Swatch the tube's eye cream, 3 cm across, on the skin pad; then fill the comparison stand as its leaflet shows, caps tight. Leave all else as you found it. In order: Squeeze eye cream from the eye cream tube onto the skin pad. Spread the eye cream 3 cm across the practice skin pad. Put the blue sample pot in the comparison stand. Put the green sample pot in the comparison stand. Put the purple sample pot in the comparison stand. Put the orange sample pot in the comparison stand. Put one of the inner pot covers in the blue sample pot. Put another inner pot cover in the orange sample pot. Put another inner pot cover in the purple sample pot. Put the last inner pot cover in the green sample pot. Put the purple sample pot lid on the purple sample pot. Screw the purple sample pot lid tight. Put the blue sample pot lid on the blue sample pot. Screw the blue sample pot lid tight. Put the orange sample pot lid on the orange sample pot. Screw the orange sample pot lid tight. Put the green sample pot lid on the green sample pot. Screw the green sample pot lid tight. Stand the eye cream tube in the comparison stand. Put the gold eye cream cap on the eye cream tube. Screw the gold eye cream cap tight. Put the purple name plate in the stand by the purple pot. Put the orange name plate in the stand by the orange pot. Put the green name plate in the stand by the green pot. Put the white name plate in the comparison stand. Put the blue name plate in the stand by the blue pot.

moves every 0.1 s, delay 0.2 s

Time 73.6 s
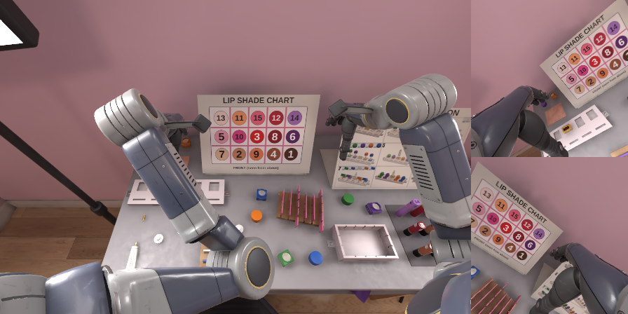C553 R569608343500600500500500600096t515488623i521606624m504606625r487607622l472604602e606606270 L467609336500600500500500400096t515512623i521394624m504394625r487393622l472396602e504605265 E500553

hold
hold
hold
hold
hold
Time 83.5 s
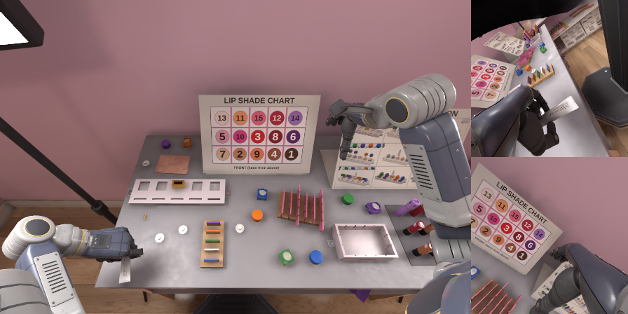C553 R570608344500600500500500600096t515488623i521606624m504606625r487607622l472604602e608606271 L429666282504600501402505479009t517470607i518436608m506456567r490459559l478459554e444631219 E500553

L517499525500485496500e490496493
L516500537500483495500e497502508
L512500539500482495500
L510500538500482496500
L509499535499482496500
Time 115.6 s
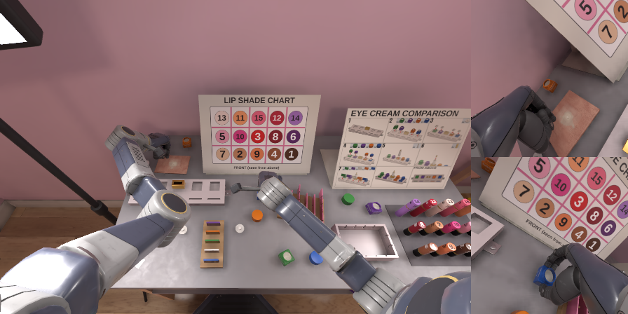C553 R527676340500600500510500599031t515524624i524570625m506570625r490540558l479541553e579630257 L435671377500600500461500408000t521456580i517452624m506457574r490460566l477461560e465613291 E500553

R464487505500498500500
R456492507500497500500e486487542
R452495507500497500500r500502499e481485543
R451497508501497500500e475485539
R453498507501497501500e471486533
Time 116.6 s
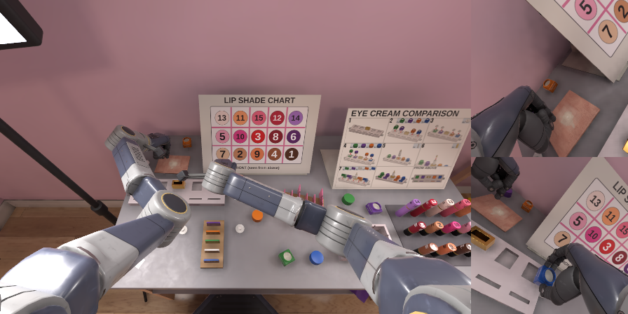C553 R487668347500600500502500600031t515524624i524570625m507570625r490543556l478542551e558618288 L435671377500600500461500408000t521456580i517452624m506457574r490460566l477461560e466613291 E500553

hold
R501499499500500501500
hold
hold
R501502499
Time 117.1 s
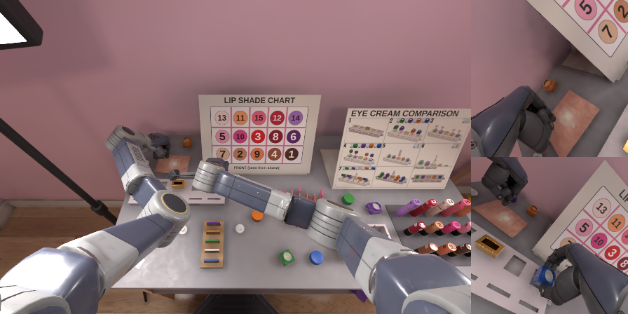C553 R484668347500600500502500600031t515524624i524570625m507570625r490543556l478542551e557617289 L435671377500600500461500408000t521456580i517452624m506457574r490460566l477461560e466613291 E500553

R501504499
R501505499
R501505499
R501505499
R500504499
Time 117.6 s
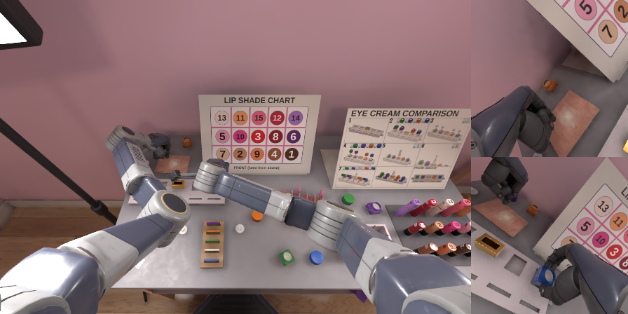C553 R484670347500600500502500600031t515524624i524570625m507570625r490543556l478542551e557618288 L435671377500600500461500408000t521456580i517452624m506457574r490460566l477461560e466613291 E500553

R500504499
R501504499
R501504499
R501505499
R501505499
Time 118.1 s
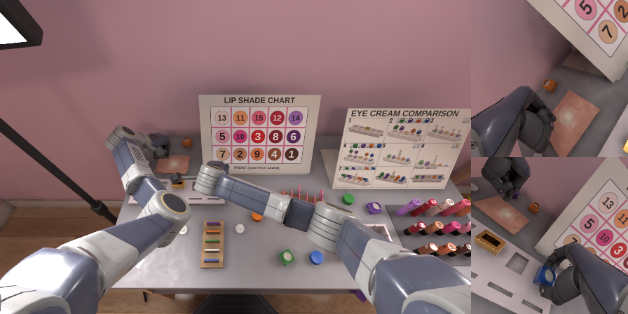C553 R484673348500600500501500600031t515524624i524570625m507570625r490543556l478542551e556618288 L435671377500600500461500408000t521456580i517452624m506457574r490460566l477461560e466613291 E500553

R501504499
hold
hold
hold
Lt500500502i500497501
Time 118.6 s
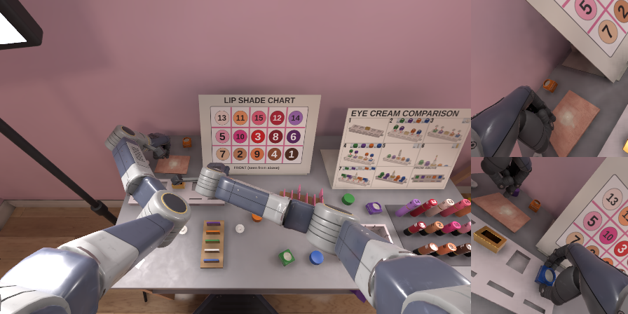C553 R484675348500600500501500600031t515524624i524570625m507570625r490543556l478542551e556618287 L435671377500600500461500408000t521456580i517452624m506457574r490460566l477461560e466613291 E500553

Lt499500513i499484504m500499509
Lt497515535i500464504m499492529
Lt495542542i502456501m499465547l501500500
Lt495553529i505463498m500445540
Lt497539511i506477497m501448522l501500500
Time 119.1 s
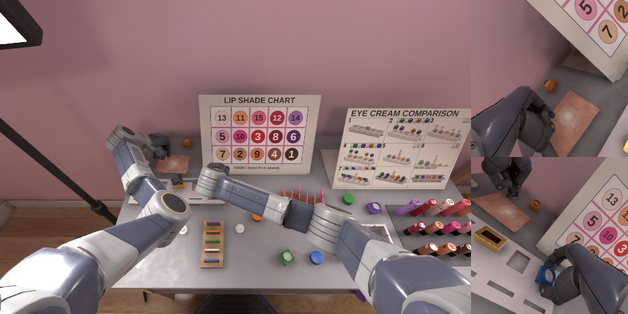C553 R484675348500600500501500600031t515524624i524570625m507570625r490543556l478542551e556618287 L435671377500600500461500408004t519461604i517430629m505454594r490460566l477461560e466613291 E500553

Lt499520498i505483496m502471503
Lt500508498m501486499
hold
hold
hold
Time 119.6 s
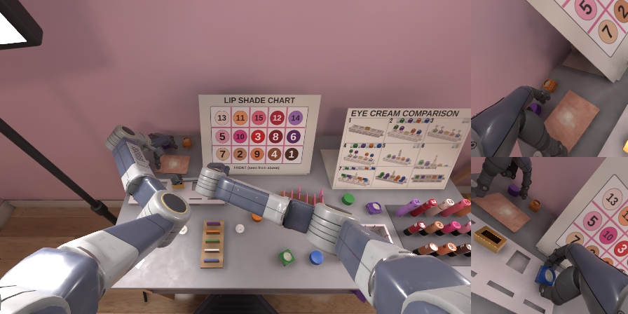C553 R484675348500600500501500600031t515524624i524570625m507570625r490543556l478542551e556618287 L435671377500600500461500408096t515511623i523395625m506396625r490460566l478461560e466613291 E500553

hold
Rt501508498i500496499m499496499 Lt500493501i500508501m500509500
R500499499500499500500t500501500i500499500m500499500 Lt500489501i500512501m500513500
Rt500499500i500501500m500501500 Lt500486501i500513500m500513500
R501498499500501500500t500497500i500503500m500503500 Lt500487500i500511500m500513500
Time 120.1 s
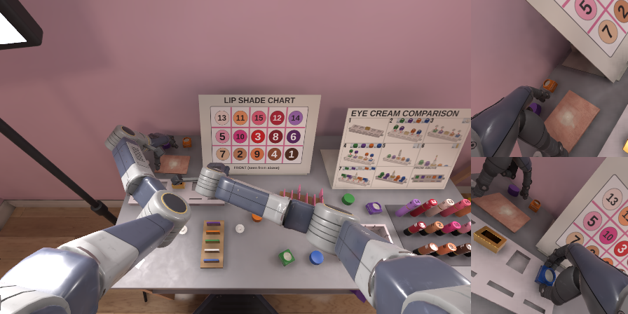C553 R484675348500600500501500600032t515524624i524570625m506571625r490543556l478542551e556618287 L435671377500600500461500408094t515508624i524399626m506398625r490460566l478461560e466613291 E500553

R501496499t500497500i500504500m500504500 Lt500488500i500512500m500512500
R500494499t500495500i500505500m500505500r500499502l500499501 Lt500487500i500513500m500512500
R501492499m500503500r500498504l500498504 Lt500496500i500501500m500501500
R501488499l500499503e503495505 L501498499t500494500i500501500m500501500r500500498l501499498
R504482499r500499506l501499505 L504492496500501500500i500503500m500504500r500500499l501500500
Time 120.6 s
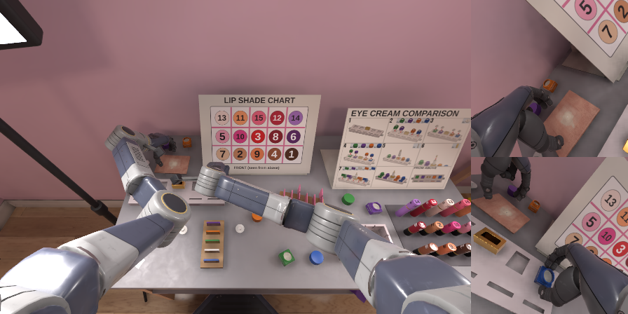C553 R484673348500600500502500600042t515519624i524575625m506576625r490542557l478541551e556618287 L435671377500600500461500408055t515488624i524419625m506418625r490460566l478461560e466613291 E500553

R507476499 L508487493i500505500m500505500r500500501
R510468498r500500504l500500503 L517487485500502500500t500501500i501500500m500501500r500500501
R513460498r500500502l500500502 L527490476500504500500t500496500i500502500m500501500r500500499l500500499
R518456498r500500502l500500502 L535494469500505500500t500501500i500501500m500500501r500500499l500500501e522514471
R523455497500499500500r500500502 L539496466500506500500t500496500i499503500m500503500r500500499l500500499
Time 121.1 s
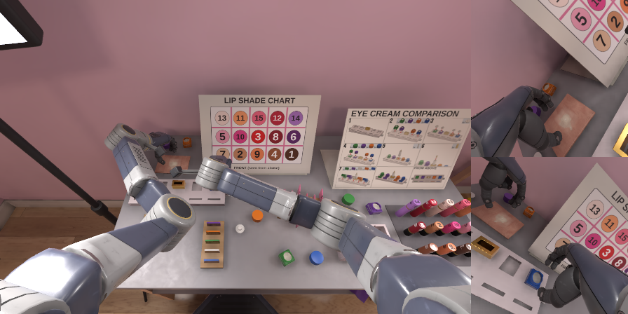C553 R488660347500600500502500600045t515517624i524577625m506576625r490541564l478540557e561617289 L441667372500600501459501409050t515485624i524420626m506420625r490460566l479461559e472617284 E500553

R531460497e521495503 L541498465500507500500t500501500i500501500m500501500r500500501l500500501
R537467497e525497499 L541500465499508500500
R543476496l501499501e528501491 L541500465499508500500
R548484496 L541500464499508499500
R550492495 L541500464499509499500
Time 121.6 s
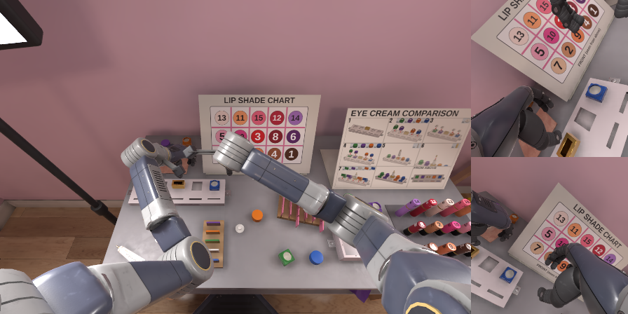C553 R504639347500600501501499600045t515517624i524577625m506576625r490541566l478540559e573615288 L462665354499600501448501415047t515484624i524423626m506422625r490460566l479461560e479626262 E500553

R550497495 L541500464500509500500
R550499496e525508470 L541500465500509500500e482510466
R550500496e524506470 L540500465499510499500e478507471
R551500496500499499500 L540500465499510499500e472507476
R550500495 L540500465499510500500
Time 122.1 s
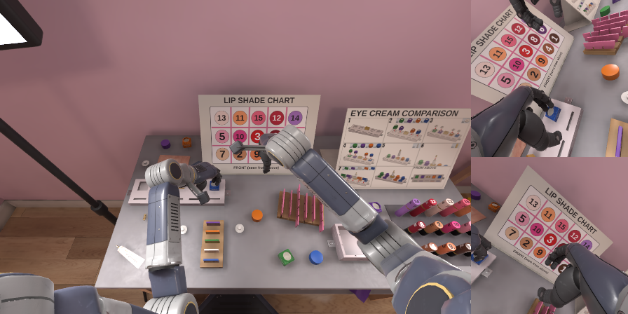C553 R531636345500600500501500600045t515517624i524577625m506576625r490541566l479539560e587621272 L485665335500600501434500425047t515484624i524423626m506422625r490460566l479461560e469633242 E500553

R550499495 L541500464499509500500
R550499496 L540500464500509499500
R550500496e511500476 L540500464500509499500
R549500496e512498479 L540500465500508499500
R543499496 L540499465500508500500
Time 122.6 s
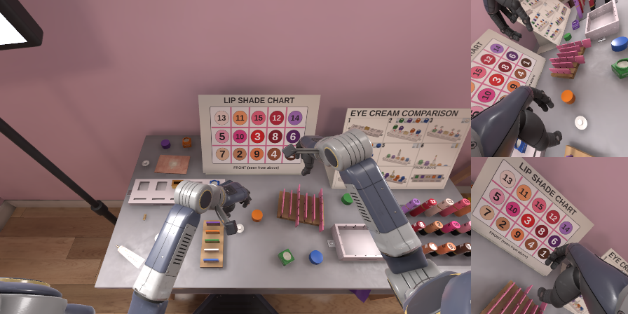C553 R560636343500600500500500600045t515517624i524577625m506576625r490541566l479539560e594623256 L508665316500600500421500438047t515484624i524423626m506422625r490460566l479461560e451635236 E500553

R535499496 L540499464499508500500
R526500497 L540500465499507499500e505500503
R517499498 L539501466500506499500e506500504
R508499499 L534502469500505500500
L529503473500505500500
